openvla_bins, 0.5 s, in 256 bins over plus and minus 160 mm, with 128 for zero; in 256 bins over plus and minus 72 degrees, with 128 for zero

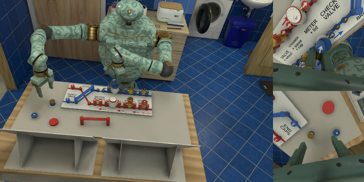R -495 -1 1201, -10 72 69, -44 59 -68, 69. L -122 -65 1374, -9 72 68, -51 -62 59, 15. Base. Camera 1045, 11 -72 -68

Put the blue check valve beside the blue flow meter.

128 128 128 128 128 128 160 51 140 157 123 165 163 0 128 128 128
